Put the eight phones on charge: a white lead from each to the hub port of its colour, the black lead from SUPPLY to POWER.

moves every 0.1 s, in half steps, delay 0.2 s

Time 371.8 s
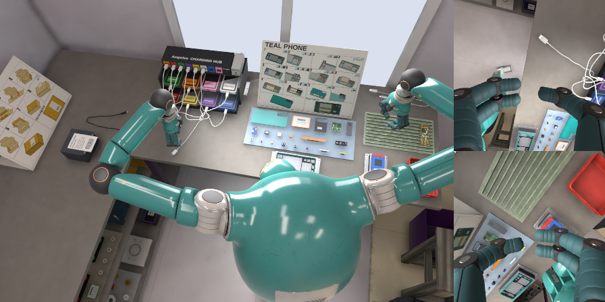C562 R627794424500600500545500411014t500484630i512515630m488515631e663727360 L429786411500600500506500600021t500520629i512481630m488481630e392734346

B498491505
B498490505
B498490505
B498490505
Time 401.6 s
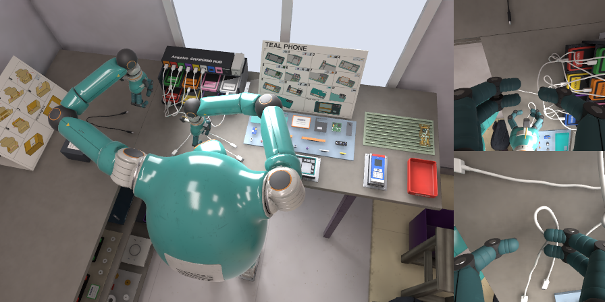C562 R444832436500600500538500593031t500478629i512525630m488526630e515756418 L394786456500600500536500593021t500520629i512481630m488481630e339745408

R500482500i500497500
Ri500497500m500497500
hold
R500500500
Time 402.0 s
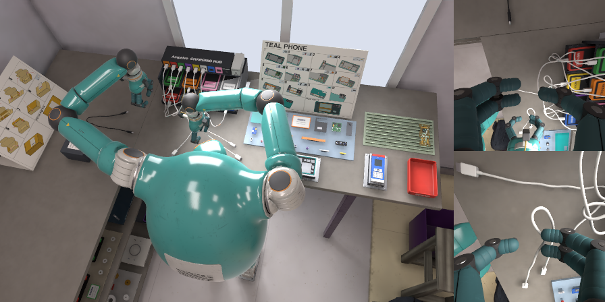C562 R444826436500600500538500593027t500478629i512522630m488522630e516751419 L393786456500600500536500593021t500520629i512481630m488481630e339745408

hold
Rm500499501
R500502500t500496500i500504501m500503501
R499510497t500488501i500514502m500514502
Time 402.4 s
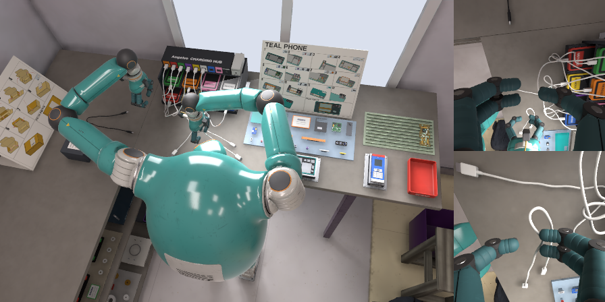C562 R445826436500600500538500593025t500478629i512520630m488521630e516751419 L394786456500600500536500593021t500520629i512481630m488481630e339745408

R499522495t500486507i500527514m500526513
R495532492t500477516i500536516m500536516
R494538490t500481514i500532512m500532512
R496534491i500511505m500511505
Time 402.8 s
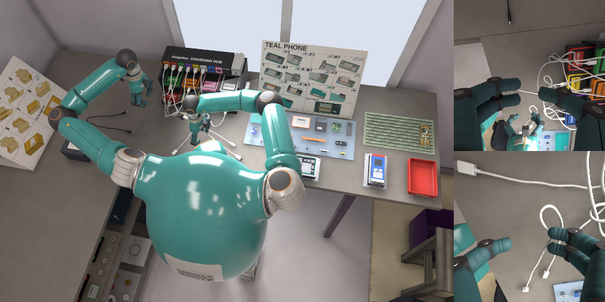C562 R444829435500600500538500593054t500466633i512538639m488537639e515753418 L393786456500600500536500593021t500520629i512481630m488481630e339745408

R499526495i500495500m500496500
R498514496i500490500m500490500
R498506496t500499499
R499500495t500499500i500497500
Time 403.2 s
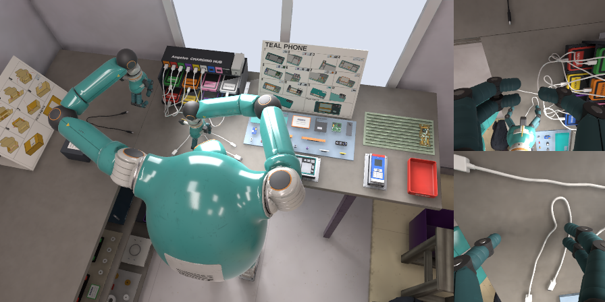C562 R444836433500600500538500593088t500450646i512555647m488555647e514757418 L394786456500600500536500593021t500520629i512481630m488481630e339745408

R497500493
R499500495
R499500495
R498500496
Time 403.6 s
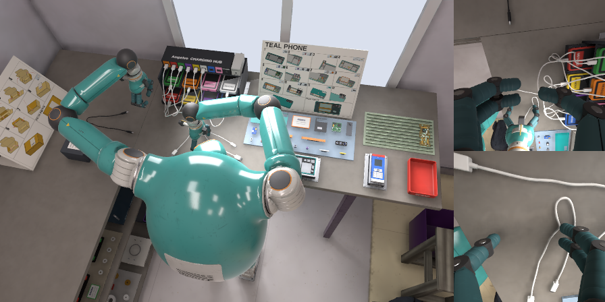C562 R443836432500600500538500593085t500449645i512551647m488551647e513757418 L393786456500600500536500593021t500520629i512481630m488481630e339745408

R498500496
R499500495
R499498495
R499498495
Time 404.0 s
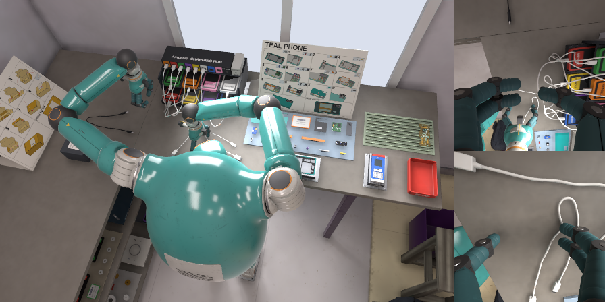C562 R443836431500600500538500593085t500449646i512550647m488550647e513757418 L393786456500600500536500593021t500520629i512481630m488481630e339745408

R499500495
R498500496
R496500495
R497500493
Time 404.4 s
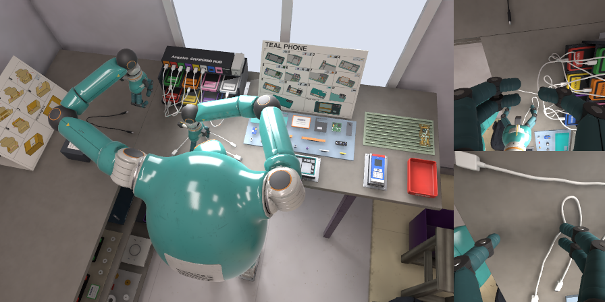C562 R442836430500600500538500593085t500449646i512550647m488550647e513757418 L393786456500600500536500593021t500520629i512481630m488481630e339745408

R499498495
R499482497
R500464500
R502444501
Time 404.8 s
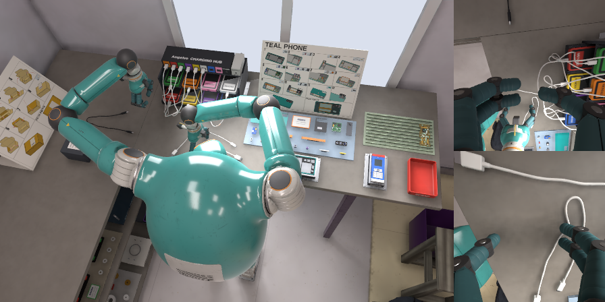C562 R442835429500600500538500593085t500449646i512550647m488550647e513757417 L393786456500600500536500593021t500520629i512481630m488481630e339745408

R500432500
R499438502
R500458500
R500478500
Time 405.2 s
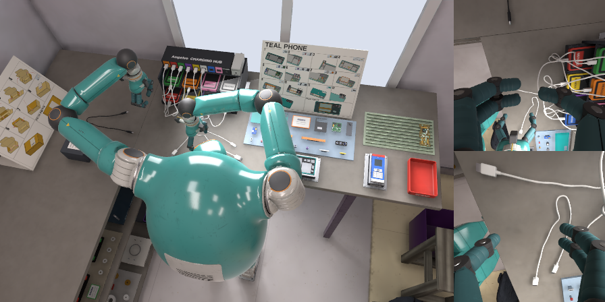C562 R442822429500600500538500593085t500449646i512550647m488550647e514750419 L394786456500600500536500593021t500520629i512481630m488481630e339745408

hold
hold
hold
R516488496500504500500 Lt500499500i500501500m500501500
R536474491500510500500 Lt500495497i500504498m500504498
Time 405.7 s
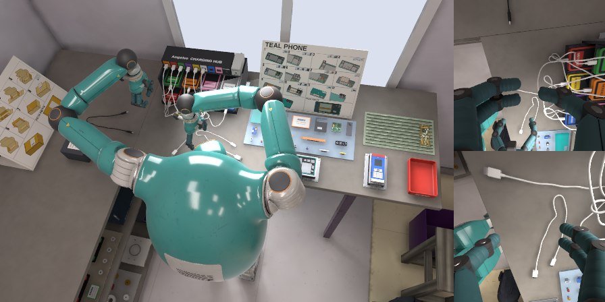C562 R442818429500600500538500593085t500449646i512550647m488550647e515747419 L393787456500600500536500593021t500520629i512481630m488481630e339745408

R562460486500516500500 Lt500498499i500501499m500501499
R586452481498524499500 L504500498t500494497i500505498m500505498
R607450478498534499500 L519504492t500500501i500500501m500500501
R619456476498542499500 L537508485500502500500t500496499i500504499m500504499
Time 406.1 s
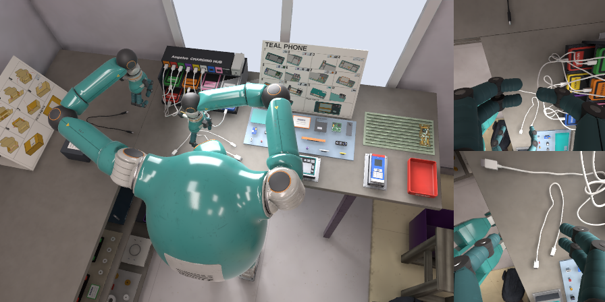C562 R449813427500600500544500590085t500449646i512550647m488550647e523743419 L393786456500600500536500593016t500517628i512484629m488484629e339745408

R628466476498546499500 L562514474500504500500t500501501i500500501m500500501e520502526
R632474479498550499500 L584518464500506500500t500502501i500499501m500499501e531506537
R633482480498554499500 L597520458500508500500e543520549
R633486480499556497500 L601522456498508499500t500502501e552514554
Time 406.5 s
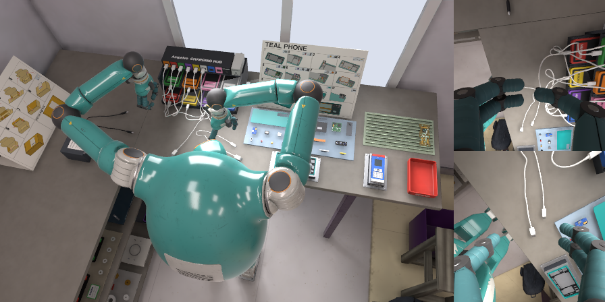C562 R474803422500600500569500573085t500449646i512550647m488550647e549736414 L401788453500600500538500593011t500514628i512486629m488486629e342746411

R634488478499556497500 L604524455498510499500e561516558
R633486480500556500500 L603520457499510497500t500500501e571524556
R633488480498556499500 L604524455499512497500e578514556
R633488480498554499500 L603528457498512499500e585510553
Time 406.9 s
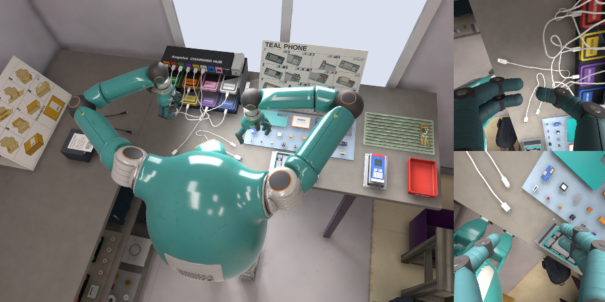C562 R504800417500600500592500538085t500449646i512550647m488550647e576732398 L423793444500600500544500590016t500517629i512484630m488484630e353750423

R633488480498552499500 L599538466500510500500e590524544
R632488481499550497500 L596554476499510497500e591540536
R628488481499544497500 L591568484499512497500
R620490483500536500500 L584576492499512497500
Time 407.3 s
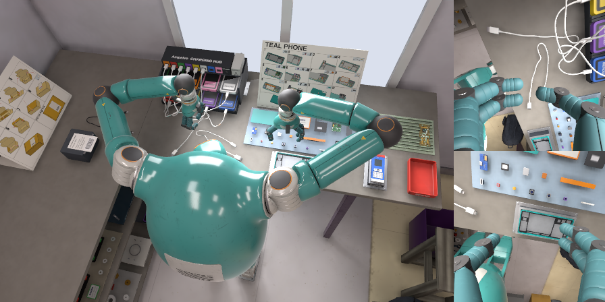C562 R534797412499600500600501497085t500449646i512550647m488550647e595727370 L446800435500600500551500586016t500517630i512484630m488484630e372754434

R603488484500528500500 L579576496501510498500
R583492486499520497500 L575578496500508500500
R561494492499514497500 L562574497501506498500
R543496495500510500500 L545566499499504497500
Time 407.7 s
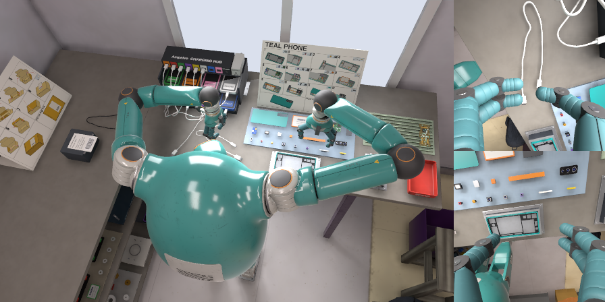C562 R560795408499600500595501469085t500449646i512550647m488550647e600724346 L465816432501600499558500581016t500517630i512484630m488484630e391765438

R521498496500504500500 L523552500501502498500
L510538499501502498500
L503520499
R499500502
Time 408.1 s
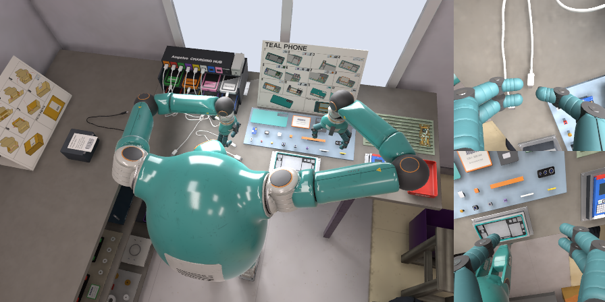C562 R570794406499600500592500462085t500449646i512550647m488550647e600722339 L476831432501600499561500579016t500517630i512484630m488484630e401773437

hold
hold
L498518503
L497536505500498500500
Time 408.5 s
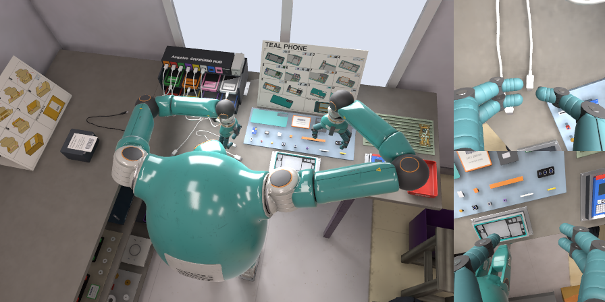C562 R570794406500600500592500462085t500449646i512550647m488550647e600722339 L476833432502600499561500579016t500517630i512484630m488484630e401774436

L496542502
L499534502500498500500
L500520500
L500506500
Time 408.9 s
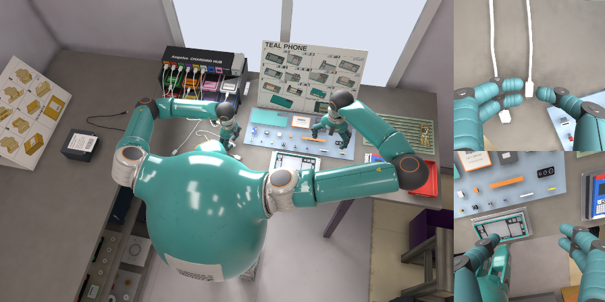C562 R570794406500600500592500462085t500449646i512550647m488550647e600722340 L476839433502600499560500580016t500517630i512484630m488484630e400777435

hold
hold
L499504502t500495500i500505500m500505500
L497504501
L497504501
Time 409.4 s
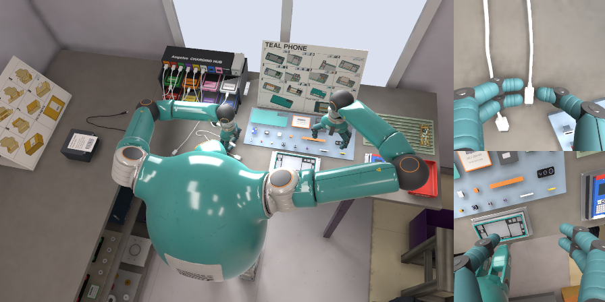C562 R570794406500600500592500462085t500449646i512550647m488550647e600722339 L476842433502600499560500580015t500517629i512484630m488484630e400778435

Lt500502500i500504500m500499500
Li500504500m500499500
hold
Li500504501
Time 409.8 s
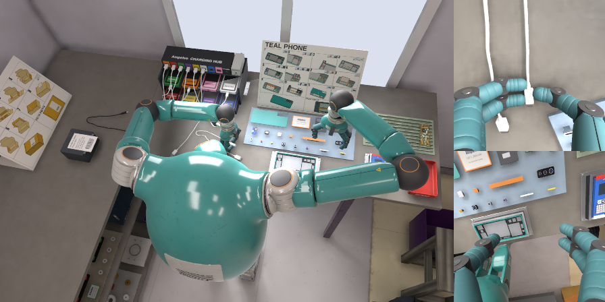C562 R570794406500600500592500462085t500449646i512550647m488550647e600722340 L475842433502600499560500580008t500513629i512489630m488487630e400778435

Lt500500501i500499501
Lt500495498i500502499m500504499
L499502502t500490495i500505496m500508496
L499492502t500487493i500508495m500510495
